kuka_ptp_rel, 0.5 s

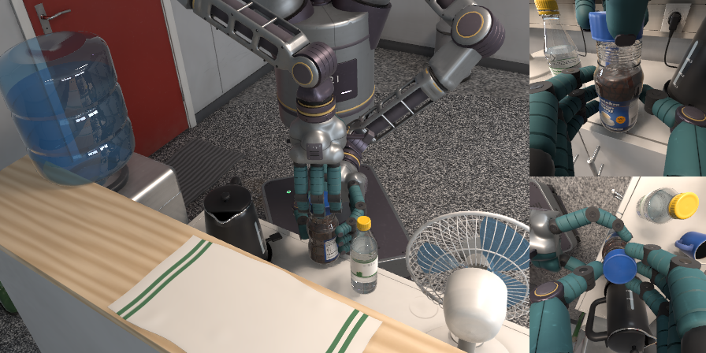R joints 30 60 48 90 110 -67 -117, 748 -182 1008, 0 0 -100, 95 -32 0, 58, tips 0 -40 231, 37 24 233, 0 46 235, -37 27 234. L joints 21 96 24 104 148 74 -141, 743 -181 883, 87 -46 -16, -46 -89 0, 65, tips 0 49 231, 37 -45 234, 0 -44 234, -37 -47 235. Torso joints 235. Camera 1779 -383 1870, -80 5 -60, 15 98 -11

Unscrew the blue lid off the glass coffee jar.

R: PTP_REL {A1 -0.13, A2 -0.97, A3 0.53, A4 -0.06, A5 0.96, A6 -0.79, A7 -0.40}
R: GRIP(43.0)
L: PTP_REL {A1 -0.60, A2 0.03, A3 0.29, A4 -2.06, A5 0.31, A6 -1.56, A7 0.93}
L: GRIP(49.9)
